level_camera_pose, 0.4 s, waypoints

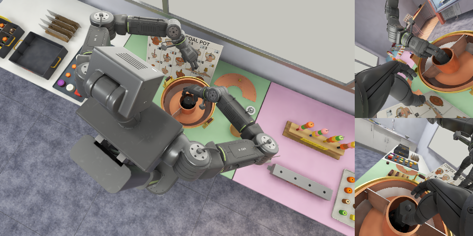R 56 1022 383, -27 95 -13, -68 -9 73, 49, tips 12 7 105, 20 70 106, 5 69 105, -9 36 48, -19 35 43. L 60 953 538, 12 99 1, -68 8 73, 47, tips 13 -9 105, 20 -69 105, 5 -69 105, -9 -34 55, -18 -33 50. Base. Camera 1228, 0 96 26, 100 0 0
R514756346473595487432491573049t500500500i500500500m500500500r500500500l500500500 L515738384512599501432508573047t500500500i500500500m500500500r500500500l500500500 B500500500

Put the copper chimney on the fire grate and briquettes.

R550755331485599494434495575070t501491500i500511500m500512500r501498507l501498507 Lr500501500
